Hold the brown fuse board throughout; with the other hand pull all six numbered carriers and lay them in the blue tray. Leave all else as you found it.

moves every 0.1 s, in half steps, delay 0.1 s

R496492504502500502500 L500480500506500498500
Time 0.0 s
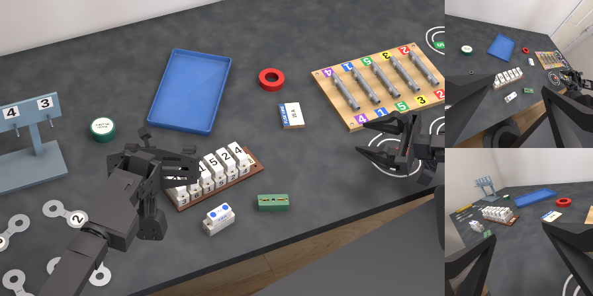C551 R584792503414531540544505590066 L486745451530556577594472483066

R484490507500500504500 L498490508502496496500
R463490512496500506500 L493508518500492494500
R429490518494492508500 L492538532498490498500
R399490520492480506500 L489566545499492510500
R377494521492468504500 L489594555505496524500
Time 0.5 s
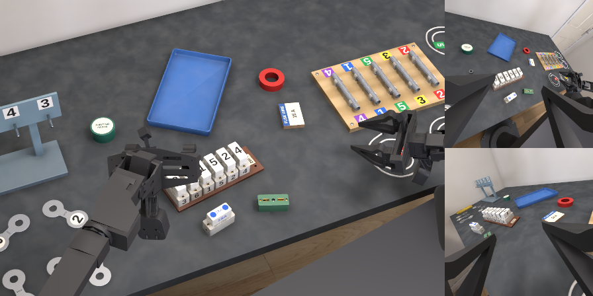C551 R578792504413531538542509590066 L485749453529556577595471487066

R361496522494458502500 L486608561512502537500
R365498518496456500500 L491604556518510539500
R383496515498458500500 L493586544518516535500
R401494510500462500500 L494568536516520529500
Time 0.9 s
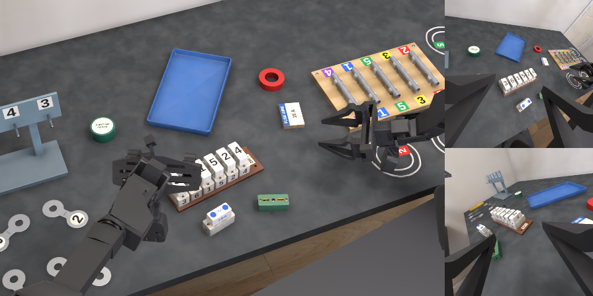C551 R558793507407533518523515596066 L483767463518557580598488486066

R413494509500464500500 L490556531517520523500
R407492507502456496500 L480564539515524523500
R390494504507442488500 L473580549514536527500
R390496502513438483500 L473582551512544527500
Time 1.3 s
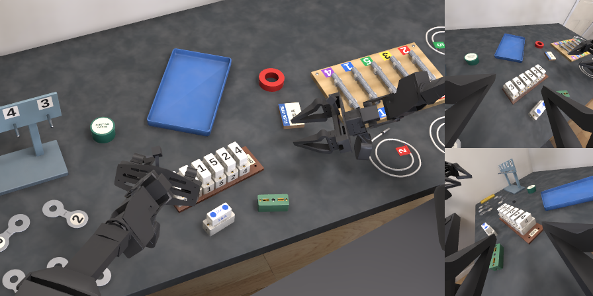C551 R544794509406535497503517599066 L481778468520554582596504474066

R406498497517444481500 L479568543507544518500
R426496494521454481500 L488544537503544514500
R438494494521460481500 L498526534501544512500
R442494497521464481500 L500520534501546512500
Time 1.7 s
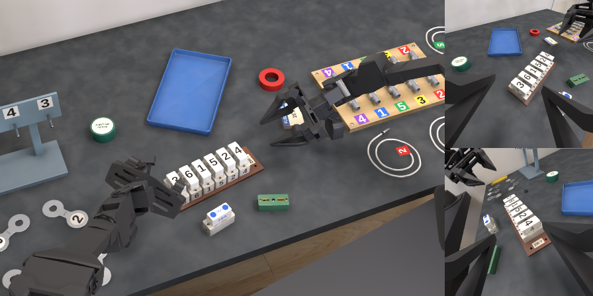C551 R531796508416547474477512597066 L478792474533555576587512453066

R440498495527462476500 L500524534495550516500
R438504490534460468500 L498530534491556520500
R445506489534466470500 L496528530489552519500
R457506489527474480500 L497520524491542518500
